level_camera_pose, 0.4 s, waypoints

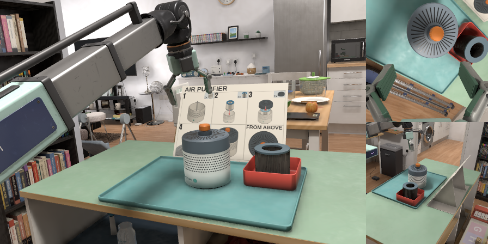R 13 130 912, 15 96 22, 96 -20 22, 96. Camera 405, -2 21 98, 100 8 0
R503532478515596522596480522096

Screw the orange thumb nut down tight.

R503532477516596523595479524096
